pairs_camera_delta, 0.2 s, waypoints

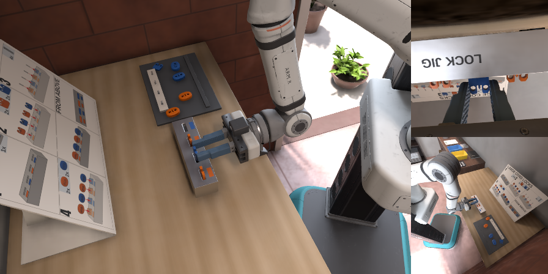R -12 29 744, -94 33 -10, 31 73 -61, 25. Base. Camera 664, -5 -63 -78

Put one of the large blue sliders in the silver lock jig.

position x=-1 y=+3 z=+3 rotation rx=+0.1 ry=+0.0 rz=+0.0 grip=-10 | base forward=+0 left=+0 turn_left=+0.0
